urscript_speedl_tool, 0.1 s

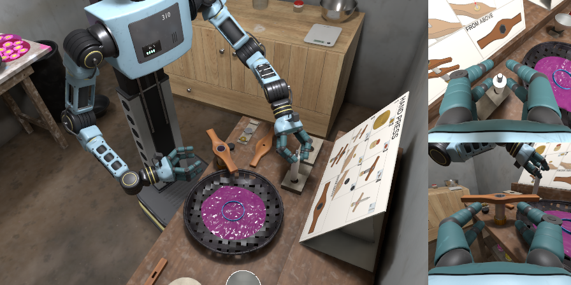R -138 859 745, 92 0 39, 39 0 -92, 56, tips 19 -36 131, 19 36 131, -19 36 131, -19 -36 131. L 196 797 679, 23 58 -78, -96 -1 -29, 19, tips 19 17 131, 19 -17 131, -19 -18 131, -19 19 131. Base. Camera 1745, -6 72 69, 100 8 0

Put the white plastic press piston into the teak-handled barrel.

speedl(in_tool([0.000, 0.000, 0.000, 0.00, 0.00, 0.00]), a=5) # right
rq_move(127) # right
set_thumb([0.000, 0.000, 0.000]) # right
set_index([0.000, 0.000, 0.000]) # right
set_middle([0.000, 0.000, 0.000]) # right
set_ring([0.000, 0.000, 0.000]) # right
speedl(in_tool([-0.007, 0.188, -0.175, 0.00, 0.00, 0.00]), a=5) # left
rq_move(211) # left
set_thumb([0.000, 0.000, 0.000]) # left
set_index([0.000, 0.000, 0.000]) # left
set_middle([0.000, 0.000, 0.000]) # left
set_ring([0.000, 0.000, 0.000]) # left
set_base([0.000, 0.000, 0.00])
